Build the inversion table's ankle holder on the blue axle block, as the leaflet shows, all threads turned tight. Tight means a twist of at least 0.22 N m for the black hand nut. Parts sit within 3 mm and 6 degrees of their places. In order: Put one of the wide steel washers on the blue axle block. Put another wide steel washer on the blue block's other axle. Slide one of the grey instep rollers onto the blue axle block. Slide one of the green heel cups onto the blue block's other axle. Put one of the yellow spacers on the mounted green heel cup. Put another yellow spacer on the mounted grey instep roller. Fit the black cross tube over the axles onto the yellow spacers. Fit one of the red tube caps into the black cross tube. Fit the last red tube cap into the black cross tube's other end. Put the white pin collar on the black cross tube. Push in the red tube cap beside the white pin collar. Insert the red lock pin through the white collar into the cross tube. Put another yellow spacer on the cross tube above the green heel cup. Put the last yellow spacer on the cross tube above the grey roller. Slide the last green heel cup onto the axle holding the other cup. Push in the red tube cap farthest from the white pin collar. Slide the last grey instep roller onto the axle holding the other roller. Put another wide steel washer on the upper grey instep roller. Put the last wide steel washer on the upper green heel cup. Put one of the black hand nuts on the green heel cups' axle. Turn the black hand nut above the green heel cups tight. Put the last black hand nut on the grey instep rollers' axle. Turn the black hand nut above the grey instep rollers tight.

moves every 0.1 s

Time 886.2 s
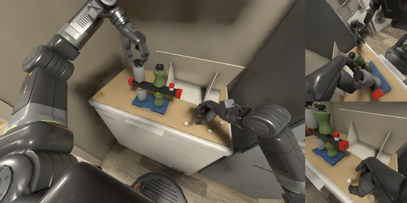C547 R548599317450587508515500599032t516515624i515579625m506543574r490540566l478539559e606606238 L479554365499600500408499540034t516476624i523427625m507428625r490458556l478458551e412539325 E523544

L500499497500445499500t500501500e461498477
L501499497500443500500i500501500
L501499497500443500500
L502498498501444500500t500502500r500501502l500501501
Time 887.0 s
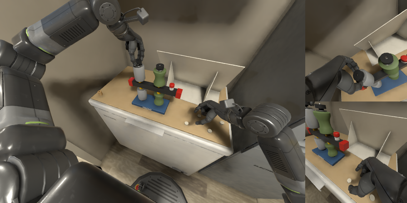C547 R548599317451587508515500599032t516515624i515579625m506543574r490540566l478539559e606606238 L480554364500600499474499403037t516479624i524427625m507427625r490459558l478459552e403532317 E523544

L502498499500454500500r500500502l501502502
L501499499500466500500t499501500r500500502l501502503
L500499499500481500500l500501505
Li500499500r500500502
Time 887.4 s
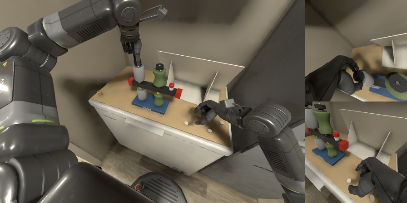C547 R548599317451587508515500599032t516515624i515579625m506543574r490540566l478539559e606606238 L480553364501600500522500403037t515479624i524427625m507427625r490459560l479461555e412527321 E523544

Lr500500502l500500503
Lr500500502
Lt500498500i500502500m500503500r500501504l501500502
L501499498500501500500t500496500i500504500m500505500
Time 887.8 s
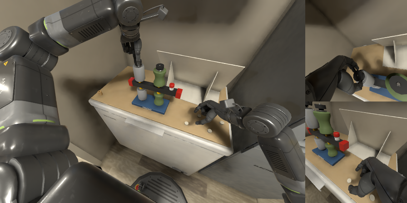C547 R548599317451587508515500599032t516515624i515579625m506543574r490540566l478539559e606606238 L480553364501600500525500403037t515479624i524427625m507427625r490460564l478461559e412527321 E523544

L501499498500503500500t500496500m500505500
L500499498500506500500t500496500i500504500m500501500
L500499498500512500500t500501500i500499500m500501499e491500495
L500499498500524500500t500495499i500502500m500504499r500499499l500500499
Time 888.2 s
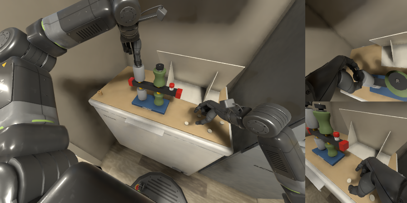C547 R548599317451587508515500599032t516515624i515579625m506543574r490540566l478539559e606606238 L480553364501600500519500402032t515476624i524430625m507429626r490460566l479461560e410527320 E523544

L500498498500537500500t501488497i499505499m499507498r500500497l500500497
L499499498500547500500t501486497i499507499m499508498
L500499499500552500500t500490498i499506499m500507498r500500497l501500497
L500499499500554500500t500489498i499507499m500507498r500500497l501499497
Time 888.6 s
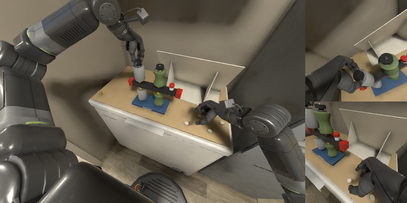C547 R548599317451587508515500599032t516515624i515579625m506543574r490540566l478539559e606606238 L480554364500600499464499407029t516474624i524430625m505431625r490460563l479461557e401534316 E523544

L500499499500555500500t499488497i499508498m500508497r500500497e492512497
L500499499500555500500t499486496r500500497l500500498
L500499499500556500500r500500497l500500498
L500499499500555499500l500500498
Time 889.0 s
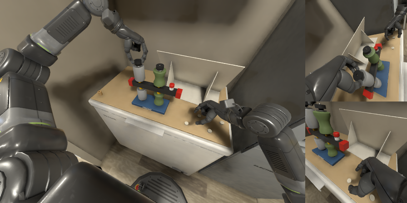C547 R548599317451587508515500599032t516515624i515579625m506543574r490540566l478539559e606606238 L480553364499600499408499460028t516474624i523430625m505431625r491460559l479460554e401538318 E523544

L500499499501555499500e530499519
L500499500501555500500r499499499l500499498
L500498499501554500500
L501498499500545500500
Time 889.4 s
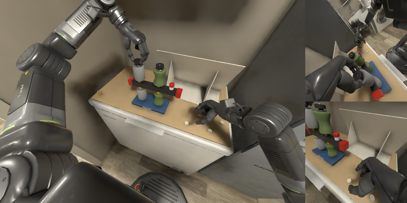C547 R548599316451587508515500599032t516515624i515579625m506543574r490540566l478539559e606605238 L479553365500600500407500538028t516474624i523430625m505431625r490460557l479460552e416537326 E523544

L501498499500533500500r500499499l500499499
L500498499501518500500
L500498498501507501500t498487496r500498499
hold
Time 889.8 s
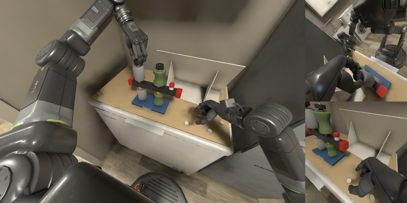C547 R548599316451587508515500599032t516515624i515579625m506543574r490540566l478539559e606605238 L479553365500600500430500571028t516474624i523430625m505431625r490458556l478458551e425537329 E523544

hold
hold
hold
L500498499500497500500t499493499i500504499m501504499
L500498499500492500500t500499500i500500501m500501500
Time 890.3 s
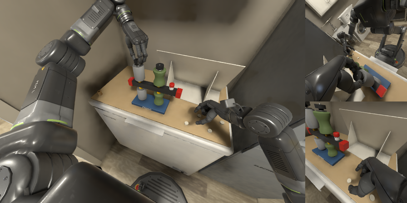C547 R548599316451587508515500599032t516515624i515579625m506543574r490540566l478539559e606606238 L480553365499600500429500570029t515474624i524430625m506431625r490457556l478458551e425537329 E523544

L500498499500478500500t500501500i500499500m500499500e478501492
L500499499501464500500t500501500i499498500m499499500
L499499498501453500500t501501500m500498500
L499499497500447500500i500499500e457502478
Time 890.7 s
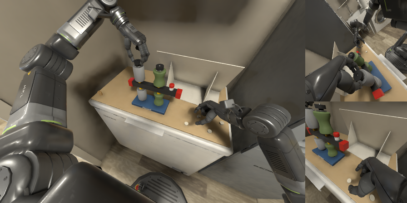C547 R548599317451587508515500599032t516515624i515579625m506543574r490540566l478539559e606606238 L480554365499600500408499540033t514476624i523428625m505429625r490457556l478458551e412539325 E523544

L500498498500444499500i500499500
L501499498500443499500t500501500
L501499498501443500500
L501499497501443500500
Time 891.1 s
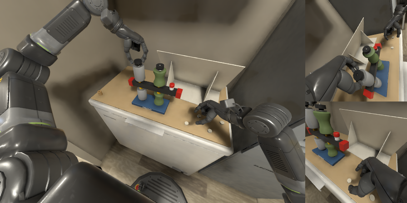C547 R548599317451587508515500599032t516515624i515579625m506543574r490540566l478539559e606606238 L479553365499600499407499462034t515477624i523427625m506428625r490457556l478458551e400537316 E523544

L502498497500443499500t500501500i500501500m500499500r500501502l500501501e498486495
L502498498500443499500
L502498499500444500500
L502500499500445500500r500500501l500500501
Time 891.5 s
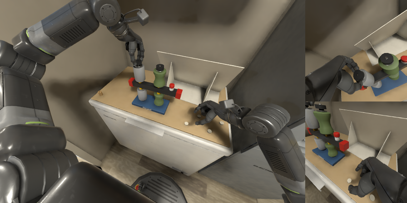C547 R548600317451587508515500599032t516515624i515579625m506543574r490540566l478539559e606606238 L480554364500600499474499403036t515477624i523427626m506427626r490458558l478459551e403532317 E523544

L502499499500454500500e529480511
L502499499500466501500r500500502l501500501
L500498499500482501500t500501501r500501504l500500503
Li500499500r500501505l500501503
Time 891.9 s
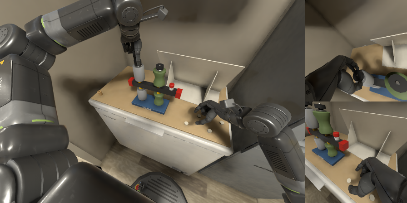C547 R548599317451587508515500599032t516515624i515579625m506543574r490540566l478539559e606606238 L480553364500600500524500403036t515478624i523427625m506427626r490459560l478459553e412525321 E523544

L499499498500499500500t500502500m501500500r500501505
L500499498r500501503l501500502
Lr500500502l501500502
Lt500497500i500503500m500503500r500500502l501501504
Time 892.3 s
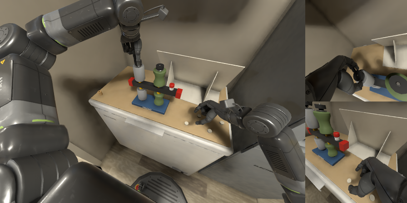C547 R548599317451587508515500599032t516515624i515579625m506543574r490540566l478539559e606606238 L480553364500600500525500403038t515480624i523427626m507427625r490460565l479460557e412525321 E523544

L501499499500501500500t500496500i500505500m500505500r500500501
L500499499500502500500t500496500i500505500m500505500
L500499498500506500500t500496500i500506500m500501500
L500499498500512500500t500499500i500501499m500501499
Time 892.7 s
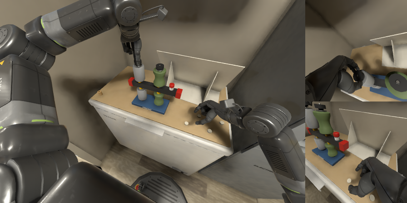C547 R548599317451587508515500599032t516515624i515579625m506543574r490540566l478539559e606606238 L480553364500600500519500402031t515476624i524431626m506430626r490460566l479461559e411526320 E523544

L500499498500525500500t500494499i500504499m500505498r500500499l500500499
L500499498500537500500t501488497i499507498m500508497r500500497l500500497
L500499498500547500500t501484496i499509498m500510497l501500497
L499499498500552500500r500500497e477517489
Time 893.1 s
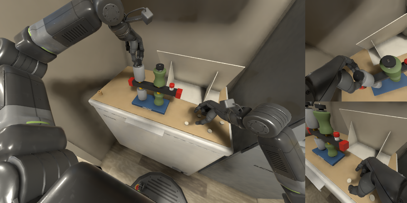C547 R548599317451587508515500599032t516515624i515579625m506543574r490540566l478539559e606606238 L480554364499600499463499407028t516474624i524431625m506431625r490460563l479461557e403532317 E523544

L499499498500554500500i499509498r500500497l501499498
L500499499500554499500t500485496r500500497l501500498
L500499499500556499500r500500497l500500498
L499499499500555500500r500500497l500500498e512504510
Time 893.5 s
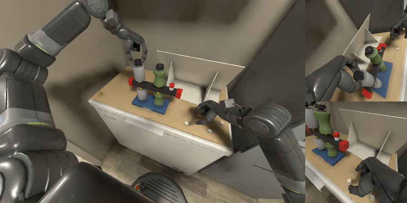C547 R548599317451587508515500599032t516515624i515579625m506543574r490540566l478539559e606606238 L480554364499600500413499451028t516474624i524432625m506431625r490460560l479461555e399538316 E523544

L500499499500555500500
L500499499500555500500r500499498l500499498
L500499500500556500500
L500499500500555500500
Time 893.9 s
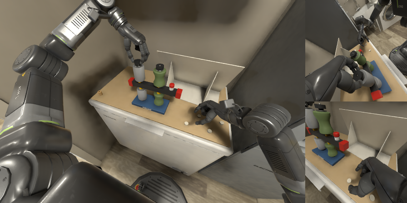C547 R548599317451587508515500599032t516515624i515579625m506543574r490540566l478539559e606606238 L480554365500600500407500538028t516474624i524431625m506431625r491459558l479460552e411538324 E523544

L500499499500545500500r499499499l500499499e541494516
L500499499500533500500
L500499499501518501500
L500499499501507501500r500499499l500499499
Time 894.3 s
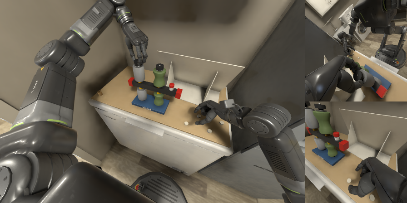C547 R548599317451587508515500599032t516515624i515579625m506543574r490540566l478539559e606606238 L480554365500600500429500571028t516474624i524431625m506431625r490459557l478459551e424537329 E523544

hold
hold
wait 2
L500499499500497500500t500492498i499505499m500505499
L500499499500492500500t500499500i500501500m500501500
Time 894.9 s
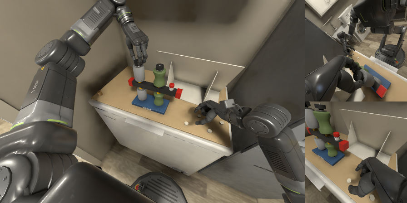C547 R548599317451587508515500599032t516515624i515579625m506543574r490540566l478539559e606606238 L480554365500600500429500570029t516475624i524431625m506431625r490458556l478458551e424536329 E523544

L499499499500478500500t500501500i500499500m500499500
L499499499500464500500t500501500i500498500m500498500e465504487
L499499498500453500500t501502500i500498500m500498500
L499498498501446500500t501503500i500498500m500497500
